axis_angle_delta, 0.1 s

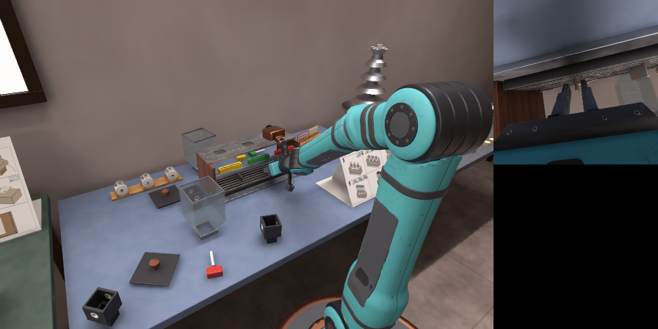R 598 -273 50, 80 -21 -56, 25 97 0, 20. Base. Camera -47 526 668, 60 -62 -50, -72 -69 -1

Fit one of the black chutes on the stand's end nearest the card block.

position: -2.8 0.7 2.0; rotation: 0.97 -0.21 0.09 0.1
base: 0.0 0.0 0.0
